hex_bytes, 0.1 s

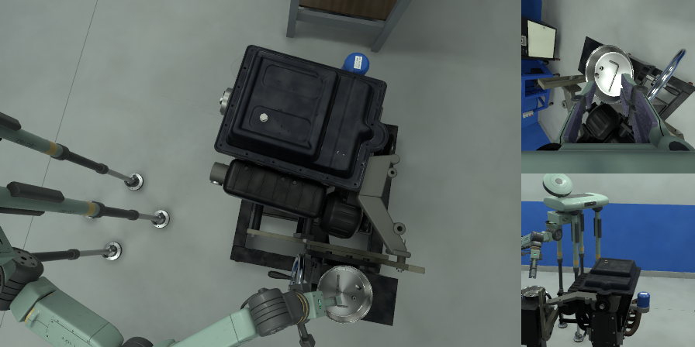R 159 892 -167, 58 81 -8, -80 55 -22, 41. Camera 1885, 0 99 17, 100 0 0

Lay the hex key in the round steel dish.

80581472188E8286D052C
